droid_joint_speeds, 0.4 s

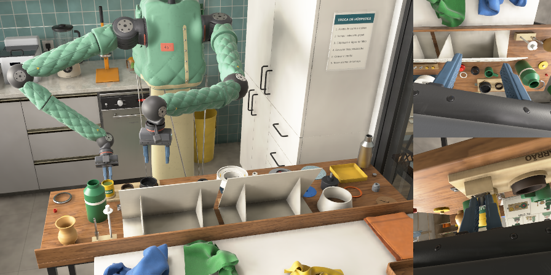R joints 49 73 -120 124 -34 -60 -61, 443 -409 856, 76 -2 -65, 3 100 0, 12. L joints 76 -3 -67 57 65 -101 39, 918 -211 1233, 0 0 -100, -27 -96 0, 64. Torso joints 934. Base. Camera 2303 -352 2081, -85 20 -48, 23 97 1

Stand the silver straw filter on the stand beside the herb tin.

[-0.01, 0.00, 0.00, -0.01, -0.01, 0.00, 0.01, 0.78, 0.00, 0.00, 0.00, 0.00, 0.00, 0.00, 0.00, 0.42, 0.000, 0.000, 0.000, 0.000]
